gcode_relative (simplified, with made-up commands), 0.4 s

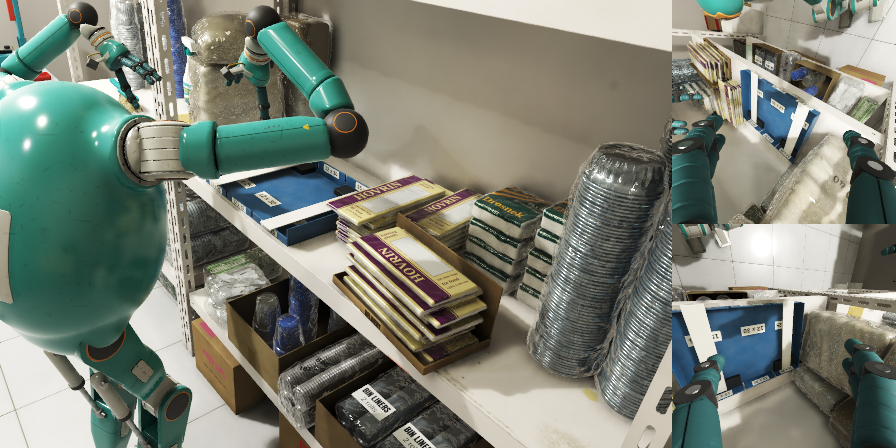R 384 -141 1167, 30 44 -85, 23 83 51, 126, tips 0 -75 146, 12 74 147, -12 74 147. L 350 189 1135, 14 -66 -74, 14 75 -65, 126, tips 0 75 145, 12 -74 147, -12 -74 147. Base. Camera -595 -968 1564, 75 43 -50, 52 -85 5

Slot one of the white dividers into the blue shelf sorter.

T1 G91 G1 X-6.5 Y22.1 Z-28.3 A-5.9 B4.1 C-0.7 S103.0
T1 M100 (thumb) 0.0 14.8 -0.6
T1 M100 (index) 0.0 -16.1 -0.6
T1 M100 (middle) 0.0 -16.1 -0.6
